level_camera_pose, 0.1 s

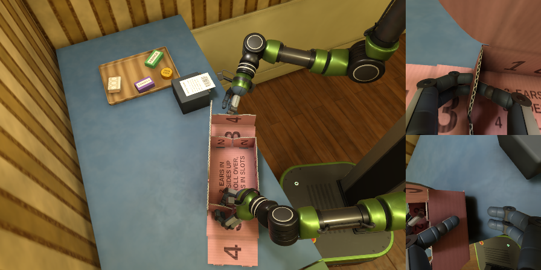R 56 842 596, -39 81 -43, 4 48 88, 44, tips 0 -31 130, 12 30 131, -12 30 131. L 18 903 275, -72 69 7, 4 -5 100, 0, tips 0 6 127, 12 -8 130, -12 -10 130. Base. Camera 921, -3 86 52, 100 3 0
R514711399461581457504548588044t500500500i500500500m500500500 L505726319428569507504495600000t500500500i500500500m500500500 B500500500

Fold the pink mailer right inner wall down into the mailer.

R513712389460574445503561579044 L505728319426567507505495600000t500490492i500510493m500510495
